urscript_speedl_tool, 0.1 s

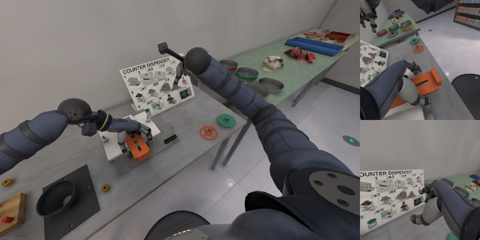R -12 281 532, -36 87 35, 22 -29 93, 43, tips 15 7 124, 15 87 125, 6 44 74, -10 40 66, -22 39 59. L -157 417 257, 21 94 -26, -80 1 -61, 76, tips 15 -1 124, 24 -92 125, 6 -92 125, -10 -40 66, -22 -39 59. Base. Head -21 47. Camera 567, 0 73 68, 100 0 0

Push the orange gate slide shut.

speedl(in_tool([0.000, 0.000, 0.000, 0.00, 0.00, 0.00]), a=5) # right
rq_move(141) # right
set_thumb([0.000, 0.000, 0.000]) # right
set_index([0.000, 0.000, 0.000]) # right
set_middle([0.000, 0.000, 0.000]) # right
set_ring([0.000, 0.000, 0.000]) # right
set_little([0.000, 0.000, 0.000]) # right
speedl(in_tool([0.118, 0.006, 0.042, 0.00, 0.00, 0.00]), a=5) # left
rq_move(51) # left
set_thumb([0.000, 0.000, 0.000]) # left
set_index([0.000, 0.000, 0.000]) # left
set_middle([0.000, 0.000, 0.000]) # left
set_ring([0.000, 0.000, 0.000]) # left
set_little([0.000, 0.000, 0.000]) # left
set_base([0.000, 0.000, 0.00])
set_head([0.00, 0.00])
